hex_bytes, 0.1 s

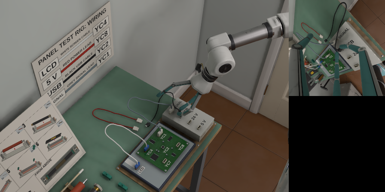R 140 1348 1028, -47 88 -7, 81 40 -42, 75, tips 0 -96 200, 15 8 199, -15 9 200. Base. Camera 1437, 0 78 63, 100 0 0

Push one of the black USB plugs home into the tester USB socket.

8008008008008008009B7800800800800800800800800800800800800
